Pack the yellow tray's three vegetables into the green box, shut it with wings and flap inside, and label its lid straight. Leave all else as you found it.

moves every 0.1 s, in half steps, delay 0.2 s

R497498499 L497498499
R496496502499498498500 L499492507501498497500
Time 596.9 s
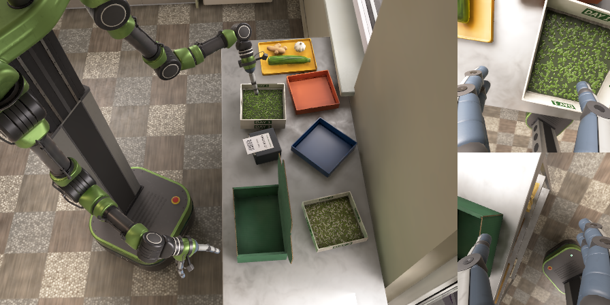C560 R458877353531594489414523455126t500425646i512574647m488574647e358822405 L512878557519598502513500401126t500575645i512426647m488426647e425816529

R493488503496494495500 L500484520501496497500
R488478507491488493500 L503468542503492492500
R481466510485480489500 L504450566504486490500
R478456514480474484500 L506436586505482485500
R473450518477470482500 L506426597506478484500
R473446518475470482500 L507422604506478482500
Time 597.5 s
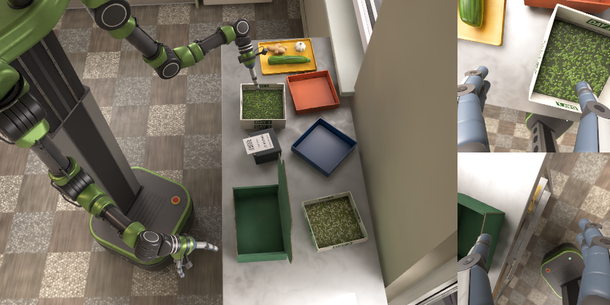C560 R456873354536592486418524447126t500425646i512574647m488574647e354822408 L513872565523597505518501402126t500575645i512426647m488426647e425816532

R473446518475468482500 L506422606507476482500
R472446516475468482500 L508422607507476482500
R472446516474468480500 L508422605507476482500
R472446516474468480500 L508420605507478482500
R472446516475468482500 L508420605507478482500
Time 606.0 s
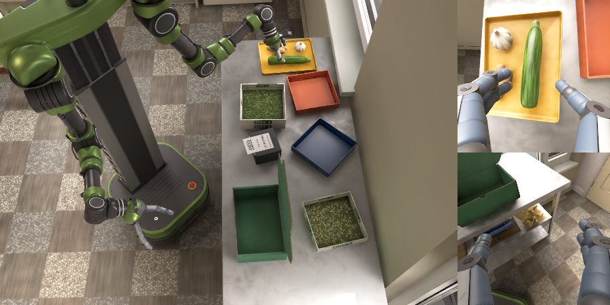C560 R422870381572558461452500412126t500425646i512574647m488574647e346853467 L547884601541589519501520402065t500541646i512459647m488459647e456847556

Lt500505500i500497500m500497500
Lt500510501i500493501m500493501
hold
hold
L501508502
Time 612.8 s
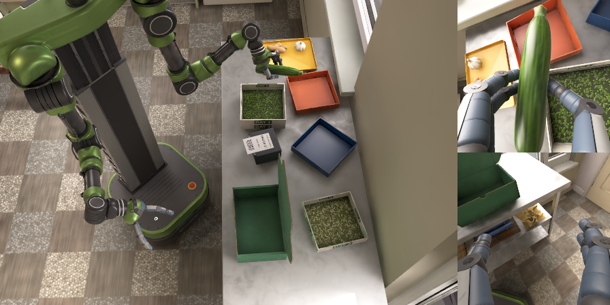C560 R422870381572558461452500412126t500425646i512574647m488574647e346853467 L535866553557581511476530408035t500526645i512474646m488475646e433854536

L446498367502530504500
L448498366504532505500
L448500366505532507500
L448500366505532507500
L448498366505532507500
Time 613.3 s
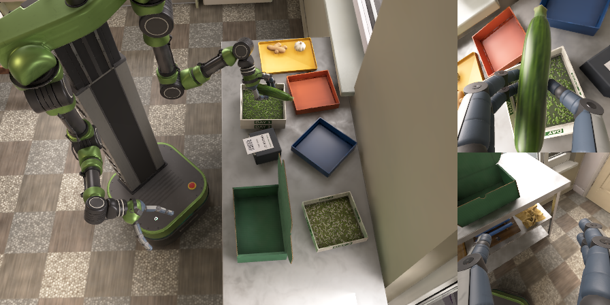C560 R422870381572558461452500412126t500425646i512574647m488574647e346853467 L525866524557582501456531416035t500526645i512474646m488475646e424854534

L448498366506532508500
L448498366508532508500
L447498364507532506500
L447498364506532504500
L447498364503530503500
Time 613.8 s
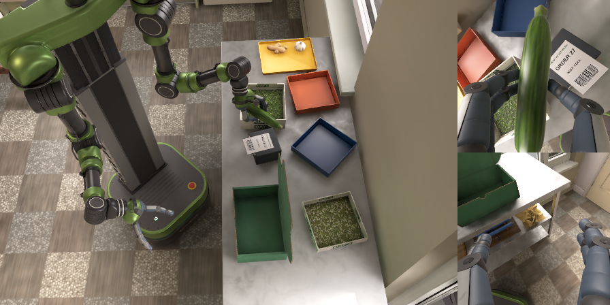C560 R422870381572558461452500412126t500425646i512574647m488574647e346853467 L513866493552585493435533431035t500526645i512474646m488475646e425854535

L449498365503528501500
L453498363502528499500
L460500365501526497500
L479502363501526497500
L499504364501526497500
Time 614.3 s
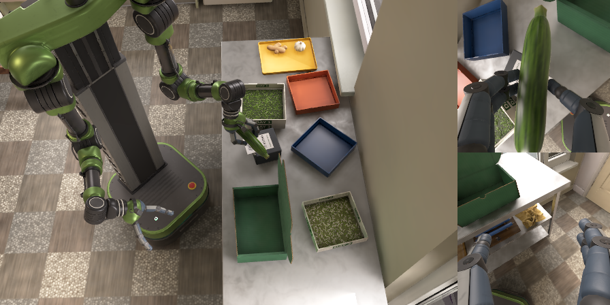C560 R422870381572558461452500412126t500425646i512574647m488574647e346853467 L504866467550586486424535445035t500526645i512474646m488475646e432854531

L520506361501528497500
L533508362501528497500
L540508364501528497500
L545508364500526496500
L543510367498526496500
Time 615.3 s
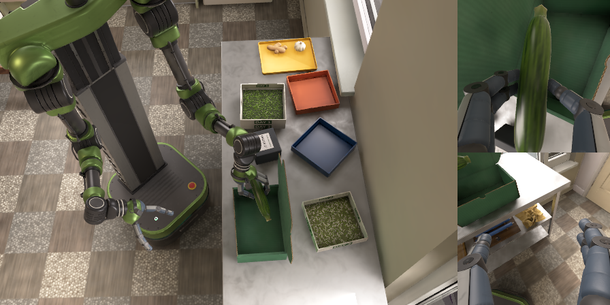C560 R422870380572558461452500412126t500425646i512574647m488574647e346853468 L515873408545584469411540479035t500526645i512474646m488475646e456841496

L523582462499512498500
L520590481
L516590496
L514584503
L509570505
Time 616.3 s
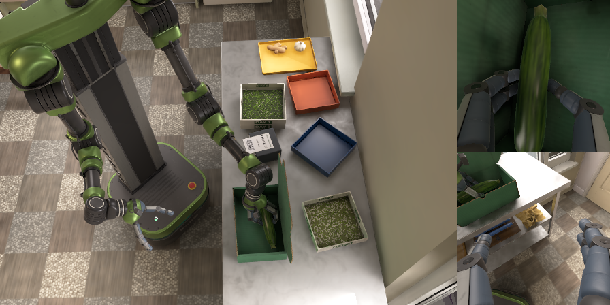C560 R422870380572558461452500412126t500425646i512574647m488574647e346853468 L521901399543584466410541487035t500526645i512474646m488475646e462835489

hold
hold
hold
L501498502
L502498504
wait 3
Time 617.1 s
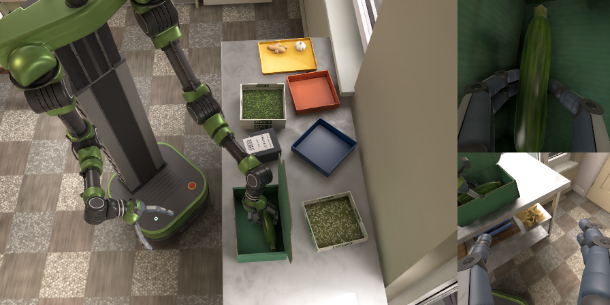C560 R422870380572558461452500412126t500425646i512574647m488574647e346853468 L521903399543583466410541487035t500526645i512474646m488475646e462835489

Lt500487496i500511497m500511497
Lt500496499i500504499m500504499
Lt500501500i500499500m500499500
Lt500502500i500498500m500498500
Lt500503500i500497500m500497500
Lt500504500i500496500m500496500
Lt500508501i500493500m500491500
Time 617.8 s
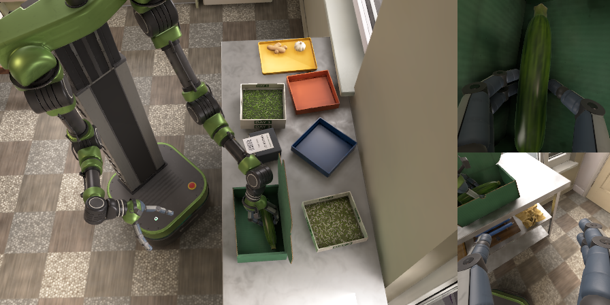C560 R422870381572558461452500412126t500425646i512574647m488574647e346853468 L522902399543583466410541487040t500529645i512472646m488472647e462835489

Lt500510501m500492500
Lt500510501m500495500
Lt500510501
L499500503t500510501
L499496503
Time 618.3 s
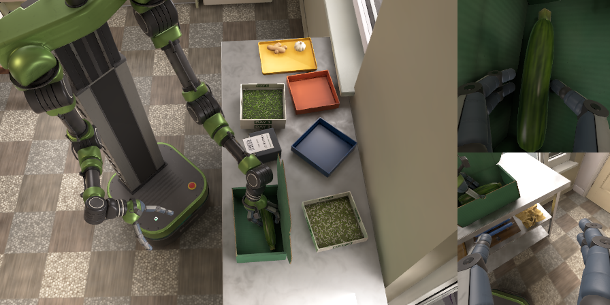C560 R422870381572557461452500412126t500425646i512574647m488574647e346853468 L522902399543583465410541486053t500535645i512465646m488465647e462835489

L499488503t500509500
L496466502t500508500
L494440502t500505500m500497500
L489408505500498500500t500499500i500501500m500499500
L483390511500496500500t500490499i500506499m500506499
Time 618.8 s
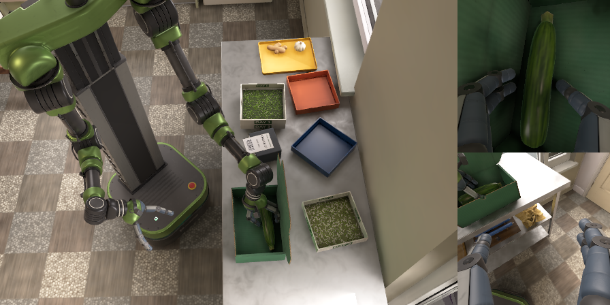C560 R422870380572558461452500412126t500425646i512574647m488574647e346853468 L521897399543584466410541487062t500544645i512465646m488465646e461835489

L479382526498488501500t500482497i500512498m500512498
L478388546497480503500t500495500i500498500m500499500
L475406576498470505500
L475426600496462506500
L473450620496456506500
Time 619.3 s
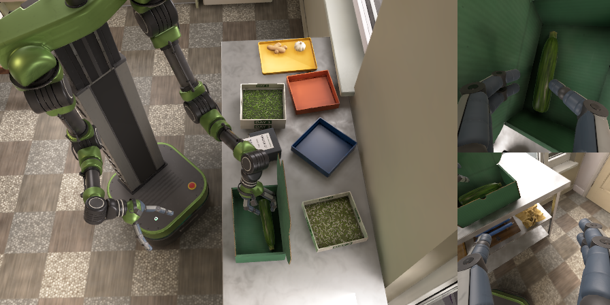C560 R422870380572557461452500412126t500425646i512574647m488574647e346853468 L517875405545584469411539477049t500534645i512468646m488468646e457840494

L472468629496454506500
L471480636496452506500
L471486636496452506500
L471490636496452506500
L473490637496452506500
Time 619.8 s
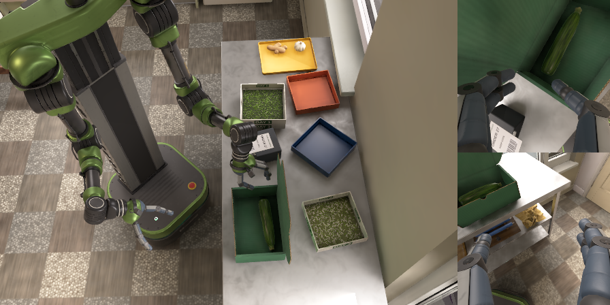C560 R422870381572557461452500412126t500425646i512574647m488574647e346853468 L512867432549585481421534449054t500536645i512464646m488465646e447849511

L480490637493452505500
L490492637493454505500
L506496637493454503500
L516498636493454503500
L523498638493452503500
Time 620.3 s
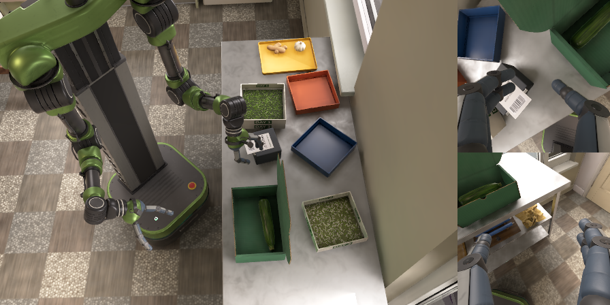C560 R422870381572557461452500412126t500425646i512574647m488574647e346853467 L509866460550586494442528424054t500536645i512464646m488465646e435854528

L525498637494452502500
L527498636494452500500
L528500638494452500500
L528500638494454500500
L528500638492454501500
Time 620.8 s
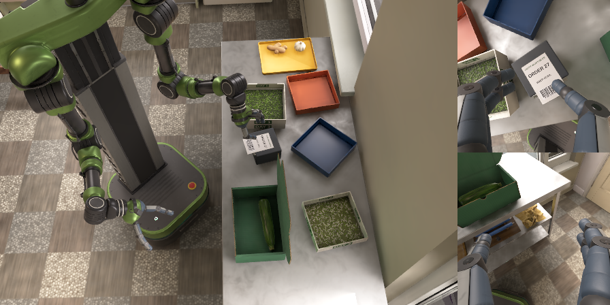C560 R422870381572557461452500412126t500425646i512574647m488574647e346853467 L515866492548588507474522406054t500536645i512464646m488465646e425854536

L527498636492454501500
L528498638494452500500
L528498638494452500500
L528500638494452500500
L530500637494454500500
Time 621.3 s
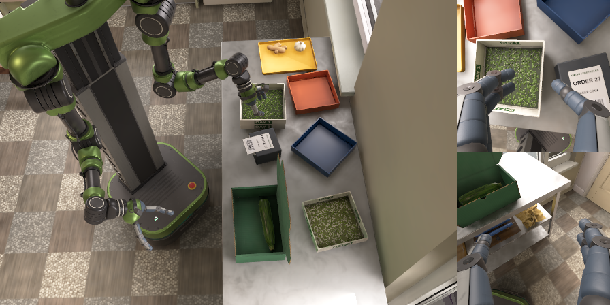C560 R422870381572558461452500412126t500425646i512574647m488574647e346853467 L520866518543589516503516401054t500536645i512464646m488465646e420854535

L530500637494454500500
L530498637492454501500
L529498640493452503500
L529498640493452503500
L529500640494452502500
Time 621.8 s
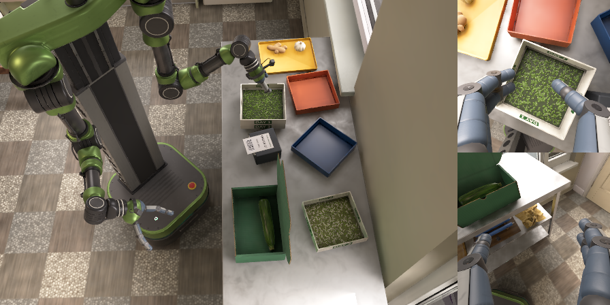C560 R422870381572558461452500412126t500425646i512574647m488574647e346853467 L527866549534591524539510408054t500536645i512464646m488465646e426854534

L528498638494454500500
L528498638494454500500
L528498638494454500500
L530502637492452501500
L528512634494452500500
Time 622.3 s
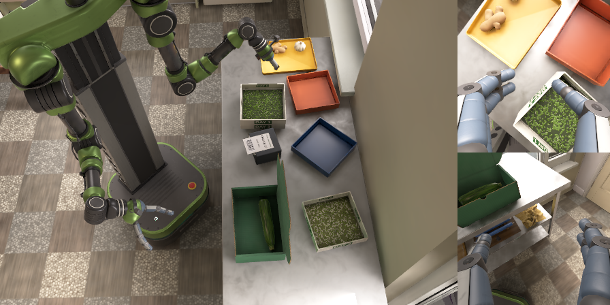C560 R422870381572558461452500412126t500425646i512574647m488574647e346853467 L533866578524593529567506426054t500536645i512464646m488465646e438853540

L527526630494452500500
L524546624493454499500
L522560619495454498500
L522568613494456496500
L520566604496458495500
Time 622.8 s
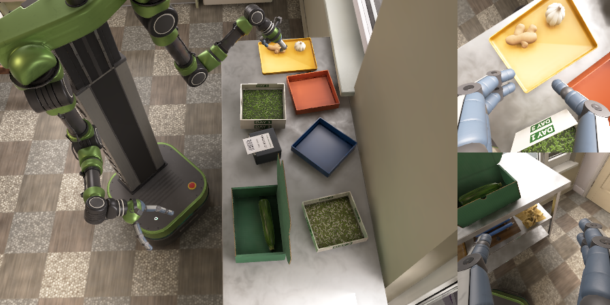C560 R422870381572558461452500412126t500425646i512574647m488574647e346853467 L538873602514595529586503449054t500536645i512464646m488465646e449851549

L515554583497466497500
L510540561499474498500
L506522534499486498500
hold
hold
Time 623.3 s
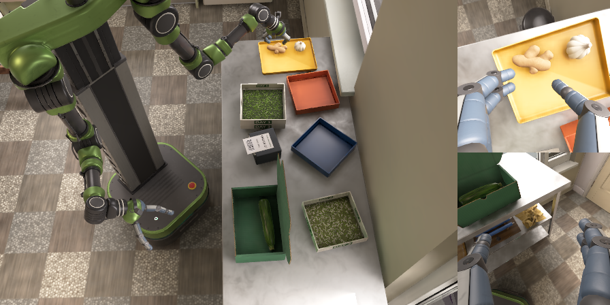C560 R422870381572558461452500412126t500425646i512574647m488574647e346853467 L542884619509595529596500471054t500536645i512464646m488465646e453848555

hold
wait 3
L497498497
hold
hold
hold
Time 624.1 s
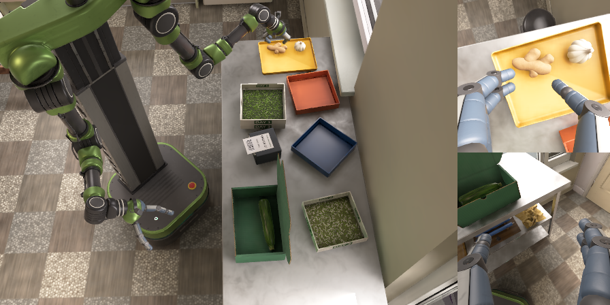C560 R422870381572558461452500412126t500425646i512574647m488574647e346853467 L542884619509595529596500471054t500536645i512464646m488465646e453848555

L498504501t500505500i500496500m500495500
L500508504t500513500i500487500m500487500
L499516509t500521500i500480500m500479500
L498520512t500522500i500478500m500478500
L499524513i500484500
L499526513
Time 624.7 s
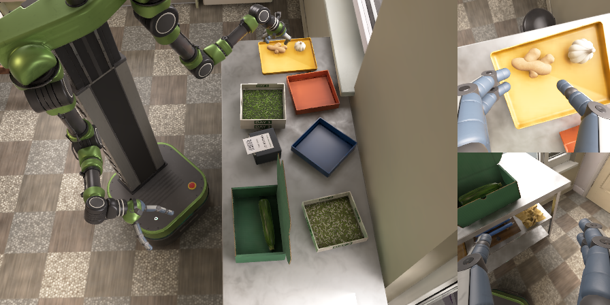C560 R422870381572558461452500412126t500425646i512574647m488574647e346853467 L542886620509595529596500471084t500551646i512450647m488450647e454848556

L502528514m500497500
L502534514
L503544516
L501552517
L501552517
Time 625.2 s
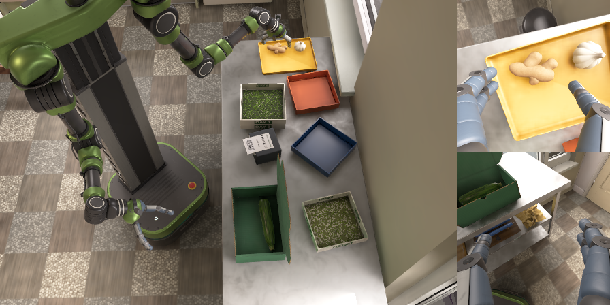C560 R422870381572558461452500412126t500425646i512574647m488574647e346853467 L542893623509595529596500471107t500562645i512438647m488438647e455847557

L502546514
L501534513
L499524509
L500512504
hold
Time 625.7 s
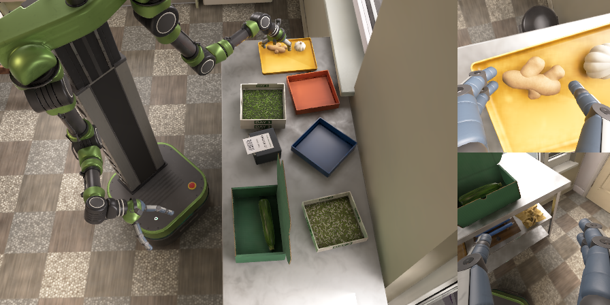C560 R422870381572558461452500412126t500425646i512574647m488574647e346853467 L543903626509595529596500471107t500562645i512438647m488438647e456846559

hold
hold
Lt500496500i500504500m500504500
Lt500495500i500505500m500505500
Lt500495500i500505500m500505500
Lt500495500i500505500m500505500
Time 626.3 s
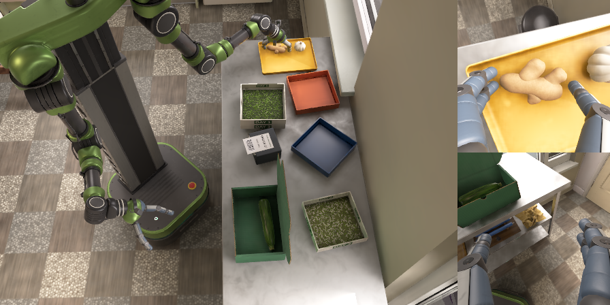C560 R422870381572558461452500412126t500425646i512574647m488574647e346853467 L543904627509595529596500471101t500560645i512441647m488441647e456846559

Lt500495500i500505500m500505500
Lt500495500i500505500m500505500
Lt500495500i500505500m500505500
Lt500495500i500505500m500505500
Lt500499500i500505500m500501500
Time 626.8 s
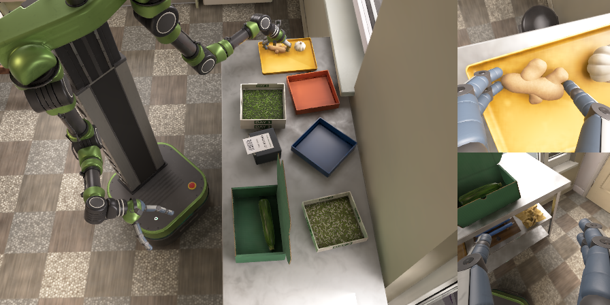C560 R422870381572558461452500412126t500425646i512574647m488574647e346853467 L543904627509595529596500471089t500553645i512448646m488447646e456846559

Li500505500
Lt500501500i500505500
Li500505500
Li500505500
Li500505500
Li500505500
Li500505500
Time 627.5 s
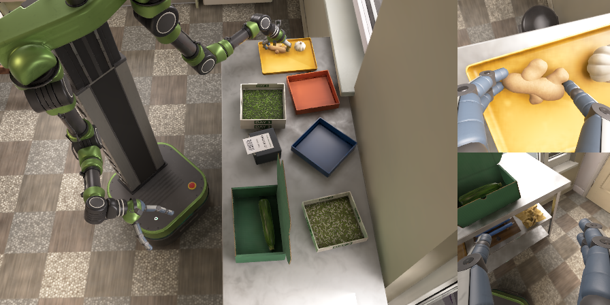C560 R422870381572558461452500412126t500425646i512574647m488574647e346853467 L543904627509595529596500471085t500554645i512456646m488447646e456846559

Li500505500
Li500505500
Li500505500
Li500505500
Li500505500
Lt500498500i500501500m500501500
Lt500493501i500504500m500505501
Lt500487500i500507499m500509500
Lt500484500i500510499m500512500
L496492502m500512500
L496484502t500485500i500510499m500516500
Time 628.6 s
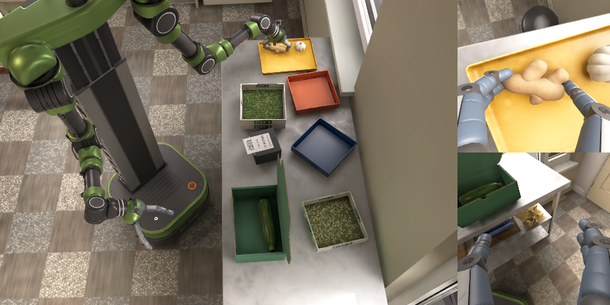C560 R422870381572558461452500412126t500425646i512574647m488574647e346853467 L543904627509595529596500471079t500551645i512463646m488447647e456846559

L498464501i500509499
L497444499i500507499m500517500
L497424499i500502500m500519500
L497412499
L498416501
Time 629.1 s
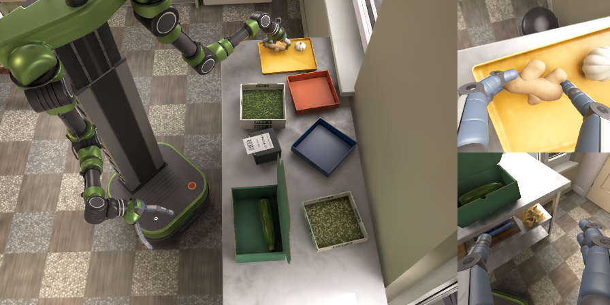C560 R422870381572558461452500412126t500425646i512574647m488574647e346853467 L543898627509595529596500471074t500549645i512469646m488447646e456846559

L498430501
L498456501
hold
L497490499
hold
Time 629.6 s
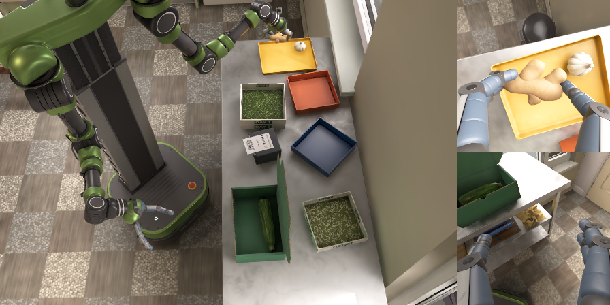C560 R422870381572558461452500412126t500425646i512574647m488574647e346853467 L543884627509595529596500471074t500549645i512469646m488447646e457846560

hold
hold
L495488487500502500500
L491478469500506500500
L486458441500512500500
L480444417500516500500
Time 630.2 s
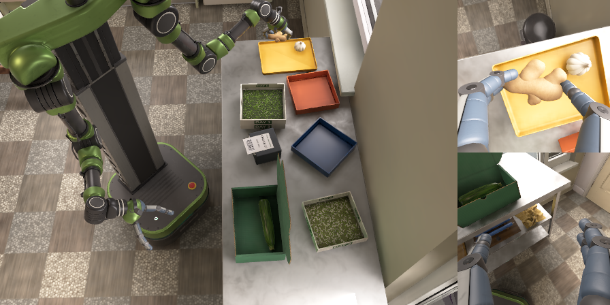C560 R422870381572558461452500412126t500425646i512574647m488574647e346853467 L543883626509595529596500470074t500549645i512469646m488447646e456846559

L477430399500520500500
L474428387500522500500
L474434381500524500500
L473448375500524500500
L471466369498524501500
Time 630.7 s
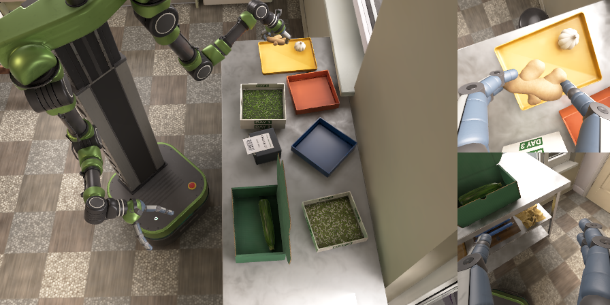C560 R422870381572558461452500412126t500425646i512574647m488574647e346853467 L539870605513595528590500457074t500549645i512469646m488447646e450850551

L468480364498524501500
L469490361498524501500
L469496359500524500500
L469498359498524501500
L469500359498524501500
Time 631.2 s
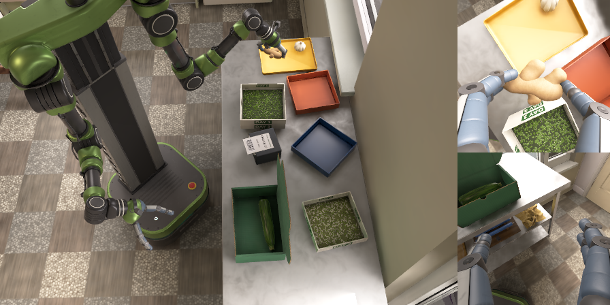C560 R422870381572558461452500412126t500425646i512574647m488574647e346853467 L534866576518595526581500442074t500549645i512469646m488447646e440853541

L469498361498524501500
L469498361497524499500
L469498361499524498500
L469498361497524499500
L469498361498524501500
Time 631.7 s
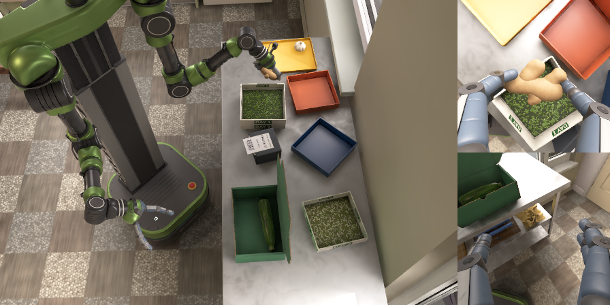C560 R422870381572558461452500412126t500425646i512574647m488574647e346853467 L529866550521595523572501430074t500549645i512469646m488447646e429854535

L469500361498524501500
L469498361498524501500
L469500361498524501500i500500501
L469498361497524499500
L472498362497524499500
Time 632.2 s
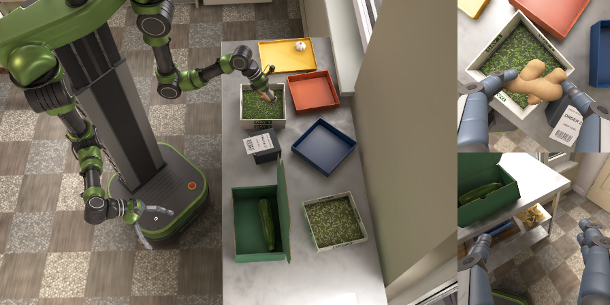C560 R422870381572558461452500412126t500425646i512574647m488574647e346853467 L523866520525595519559501419074t500549645i512469646m488447646e424854535

L472498362497524499500
L472498362498524501500
L469498361500524500500
L469498361500524500500
L469498361498524501500
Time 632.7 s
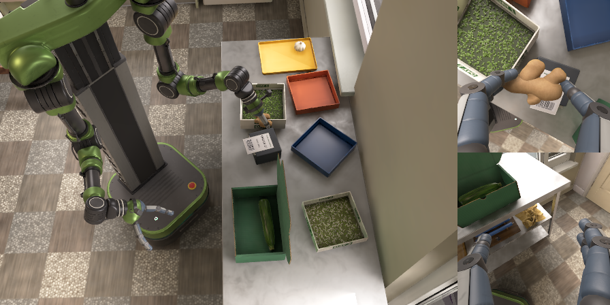C560 R422870381572558461452500412126t500425646i512574647m488574647e346853467 L517866491528595514544501410074t500549646i512469647m488447646e428854534

L469498361498524501500
L472498362498524501500
L474498361498524501500
L478500361497524499500
L482502360497524499500
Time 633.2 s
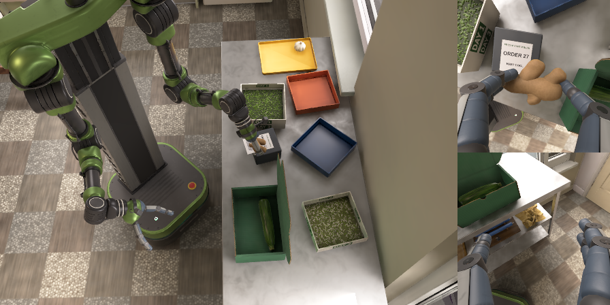C560 R422870381572558461452500412126t500425646i512574647m488574647e346853467 L512866462529595510528501404074t500549646i512469647m488447646e436853525

L486504360498524501500
L490506359498524501500
L493506360498524501500
L493506360498524501500
L493506360498526501500
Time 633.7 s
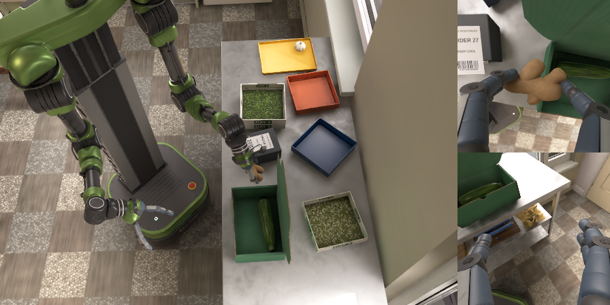C560 R422870381572558461452500412126t500425646i512574647m488574647e346853468 L509867432531595504511501401074t500549646i512469647m488447646e445849509

L494506362497526499500
L493512366497524499500
L494520372497522499500
L495536385498522501500
L495550402498520501500
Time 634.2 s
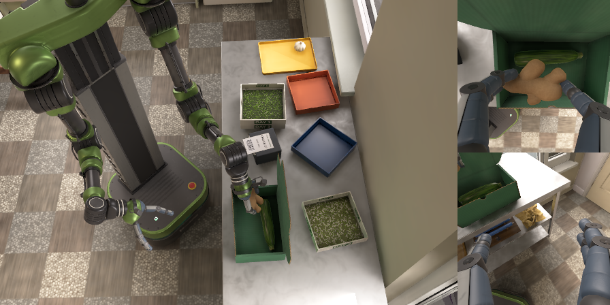C560 R422870380572558461452500412126t500425646i512574647m488574647e346853468 L507870400531595498492501400074t500549646i512469647m488447646e451840491

L495566426498516501500
L493578448497512499500
L493588473
L493592488
L493590499
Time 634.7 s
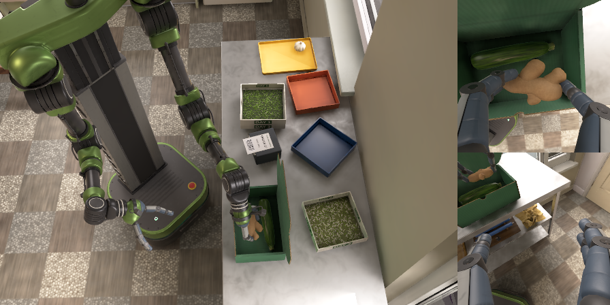C560 R422870380572558461452500412126t500425646i512574647m488574647e346853468 L506882384530595495482501402074t500549646i512469647m488447646e454833481

L493582503
L495568504
L497552503
L499536503
L499522503
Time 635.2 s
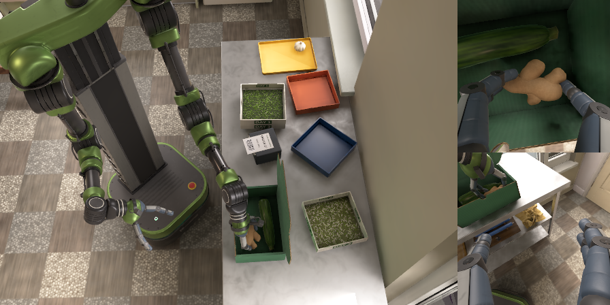C560 R422870380572558461452500412126t500425646i512574647m488574647e346853468 L505900383530595494481500402074t500549646i512469647m488447646e454832480

hold
L499504503
hold
hold
L500502504
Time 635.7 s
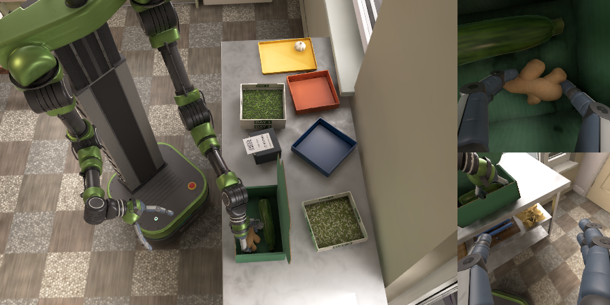C560 R421870381572557461452500412126t500425646i512574647m488574647e346853468 L505904383531595494481500402074t500549646i512468647m488447646e454832480

hold
hold
L499498503
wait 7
Lt500491499i500501499m500514500
L499500503t500497500i500501500m500504500
L500502504t500501500i500499500m500499500
Lt500502500i500497500m500498500
Lt500503500i500496500m500497500
Lt500504500i500493500m500496500
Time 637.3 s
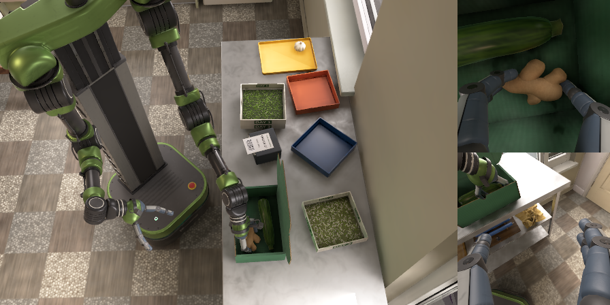C560 R421870380572557461452500412126t500425646i512574647m488574647e346853468 L505904383531595494481500402076t500550645i512468646m488445646e454832480

Lt500513500i500474500m500487500
Lt500511500i500466498m500491500
Lt500505500i500467497m500496500
Li500487498m500504500
Li500502500m500506500
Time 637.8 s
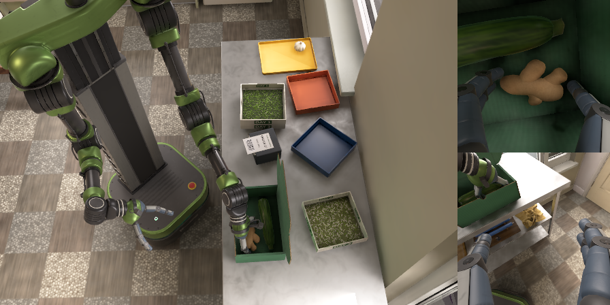C560 R422870380572558461452500412126t500425646i512574647m488574647e346853468 L505904383530595494481500402109t500562645i512437646m488434646e454832480

Li500508502m500505500
hold
Li500504501
L499496503m500501500
L499490503
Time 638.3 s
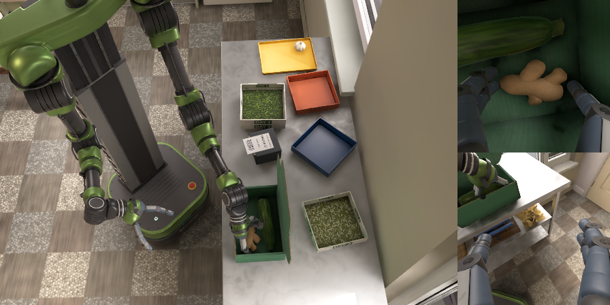C560 R422870380572558461452500412126t500425646i512574647m488574647e346853468 L505904383530595494481500402103t500560645i512440647m488440646e454832480

L501478502
L503454501
L505428502
L509400505
L513382514
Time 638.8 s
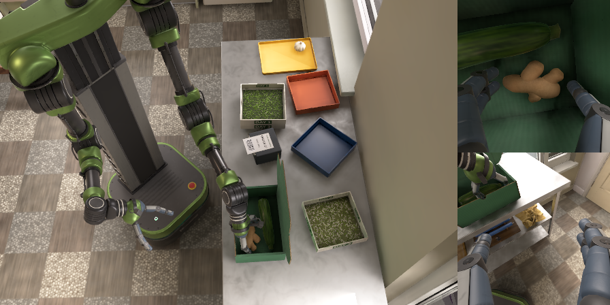C560 R422870380572558461452500412126t500425646i512574647m488574647e346853468 L505896383530595494481500402102t500560645i512441647m488441646e454833481

L514378533500496500500
L513386557500492500500
L512406586502488499500
R499498503 L512428610502484499500
L513454629502482499500
